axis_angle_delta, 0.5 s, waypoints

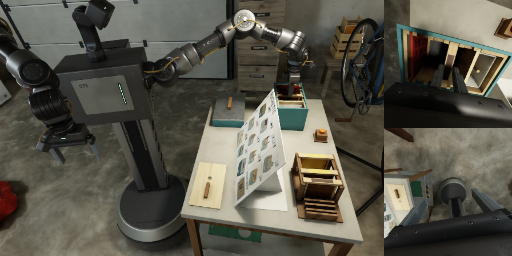R 457 -9 310, 0 0 -100, 0 -100 0, 110. L -28 848 142, 0 0 -100, 97 -24 0, 23. Base. Camera 1011 381 846, -77 -3 -64, 4 99 -10

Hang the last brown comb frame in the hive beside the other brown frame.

right position: 0.0 -0.1 0.0
left position: 8.6 -1.1 2.6; rotation: 0.20 0.30 0.93 0.5; gripper: 2.7
base: 0.0 0.0 0.0
